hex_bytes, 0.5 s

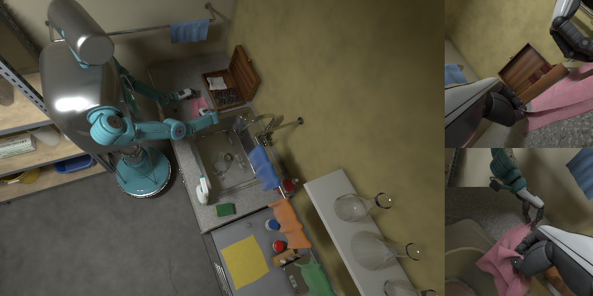R 57 1254 753, 2 100 5, -37 -4 93, 0, tips 15 43 122, 21 56 125, 4 55 123. L -9 1253 921, 57 76 31, -63 65 -43, 0, tips 14 -45 122, 21 -54 126, 4 -52 124. Base. Camera 1278, 14 91 40, 99 -15 0

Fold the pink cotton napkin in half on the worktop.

7FB7C67F8800800800A3C7F66CF82E80A8F48168008AD80F80478B7FF800800800BC27E892882E8056FF8237FF75D80F800800800
